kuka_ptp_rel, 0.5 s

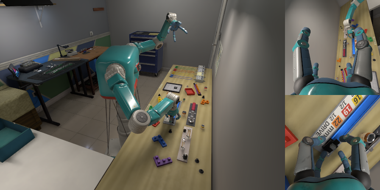R joints 36 57 -47 116 -110 73 -108, 400 -219 38, 9 32 -94, 96 -28 0, 50, tips 0 -31 123, 32 0 123, 0 32 123, -32 0 123. L joints 72 60 -10 99 -62 81 -98, 429 177 546, 20 -89 -42, -97 -24 5, 126, tips 0 73 123, 73 0 123, 0 -73 123, -73 0 123. Torso joints 473. Base. Camera 275 -1084 745, -8 85 -52, 100 9 -2

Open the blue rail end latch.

R: PTP_REL {A1 8.09, A2 -4.70, A3 -5.59, A4 -2.00, A5 -2.62, A6 12.12, A7 6.47}
R: GRIP(49.8)
